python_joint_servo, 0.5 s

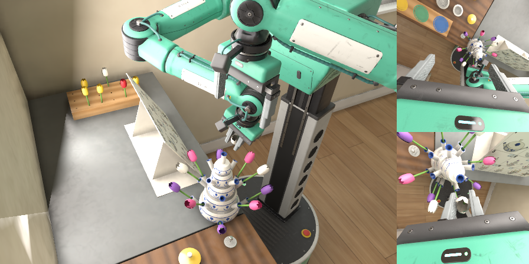R joints 86 4 -98 110 88 -98 104, 385 48 1113, -1 -27 -96, 5 -96 27, 25. L joints 117 40 -89 100 -67 103 -117, 541 181 1419, 1 -1 -100, 0 -100 1, 110. Torso joints 832. Base. Camera 980 517 1862, -50 -52 -69, -73 68 2
right.servo_j([1.497, 0.061, -1.716, 1.916, 1.531, -1.715, 1.819])
right.gripper.move(0.025)
left.servo_j([2.034, 0.697, -1.559, 1.748, -1.164, 1.796, -2.041])
left.gripper.move(0.110)
torso.move(0.832)
base.move(0.000, 0.000, 0.000)

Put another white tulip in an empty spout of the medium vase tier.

right.servo_j([1.499, -0.112, -1.698, 1.545, 1.482, -1.676, 1.264])
right.gripper.move(0.024)
left.servo_j([2.035, 0.694, -1.559, 1.746, -1.164, 1.796, -2.040])
